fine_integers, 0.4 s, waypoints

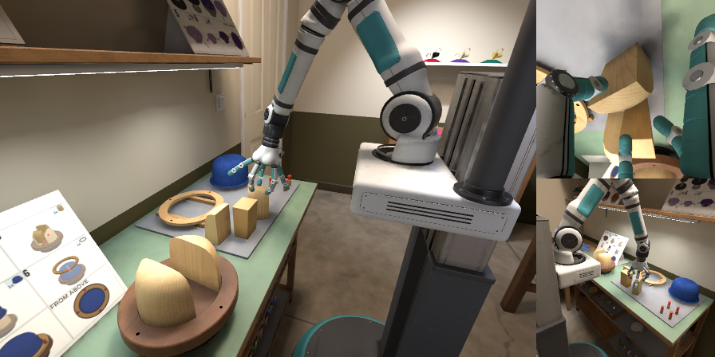R 482 -74 934, 16 20 -97, -38 91 13, 73, tips 0 -45 146, 105 -34 136, 26 36 146, -26 36 146, -113 -37 129. Base. Camera 167 740 1349, 30 -86 -40, -94 -34 2
48194,-7386,93423,-5587,28811,2555,7334,0,-4511,14649,10452,-3431,13637,2595,3591,14616,-2627,3605,14640,-11257,-3657,12902,0,0,0

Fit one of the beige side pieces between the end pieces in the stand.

48172,-7351,88002,-5609,28764,2412,7561,0,-4592,14645,10902,-3557,13196,2673,3682,14609,-2706,3699,14632,-11255,-3637,12910,-7,8,3
